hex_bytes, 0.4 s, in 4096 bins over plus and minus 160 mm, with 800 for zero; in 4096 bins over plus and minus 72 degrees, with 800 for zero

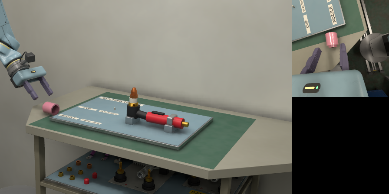R -327 381 1279, 60 71 -37, -54 0 -84, 53. Camera 443, 1 28 96, 100 -4 0

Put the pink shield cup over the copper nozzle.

7F27BB98E7E3811818614
